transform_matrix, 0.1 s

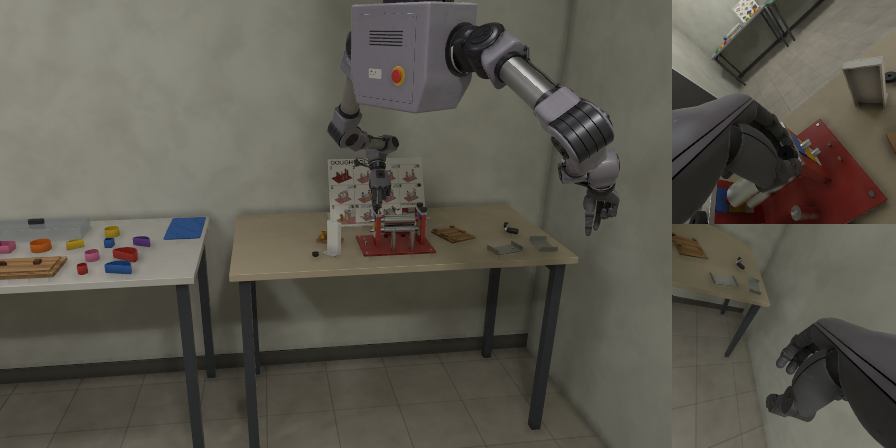R 321 -386 312, 0 0 -100, 94 34 0, 36, tips 15 21 125, 23 72 126, 5 72 125, -11 40 66, -27 38 59. L 301 460 162, 1 -1 -100, 53 85 0, 15, tips 20 -33 123, 22 -64 125, 5 -62 124, -11 -40 59, -27 -38 53. Base. Camera -1059 -1083 822, 57 75 -34, 80 -60 0
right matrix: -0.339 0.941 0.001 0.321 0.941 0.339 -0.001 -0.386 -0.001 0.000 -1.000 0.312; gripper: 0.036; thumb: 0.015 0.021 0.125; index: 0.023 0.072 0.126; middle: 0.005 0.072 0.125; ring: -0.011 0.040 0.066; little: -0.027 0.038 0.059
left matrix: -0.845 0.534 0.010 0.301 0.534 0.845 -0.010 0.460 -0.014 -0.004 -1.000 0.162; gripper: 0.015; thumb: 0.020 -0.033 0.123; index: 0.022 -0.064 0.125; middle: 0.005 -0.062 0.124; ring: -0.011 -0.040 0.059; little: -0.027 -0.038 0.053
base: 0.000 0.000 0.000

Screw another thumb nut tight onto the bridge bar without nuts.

right matrix: -0.339 0.941 0.000 0.321 0.941 0.339 0.001 -0.385 0.001 0.001 -1.000 0.312; ring: -0.012 0.040 0.066
left matrix: -0.672 0.741 -0.001 0.302 0.741 0.672 -0.003 0.463 -0.001 -0.003 -1.000 0.163; gripper: 0.001; thumb: 0.017 -0.067 0.106; index: 0.020 -0.042 0.116; middle: 0.005 -0.045 0.115; ring: -0.011 -0.041 0.057; little: -0.027 -0.039 0.051
